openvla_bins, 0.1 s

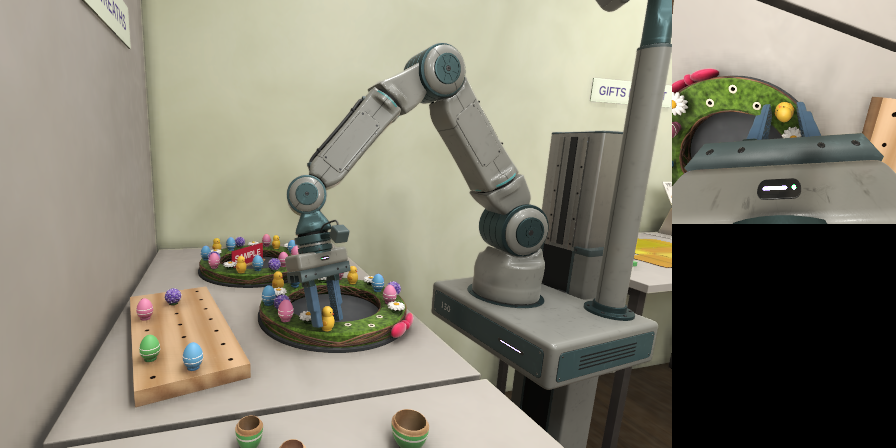R -16 169 700, 17 98 -5, -77 11 -63, 36. Base. Camera 358, 3 -98 -19

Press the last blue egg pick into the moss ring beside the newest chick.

128 120 126 128 128 128 84 128 128 128
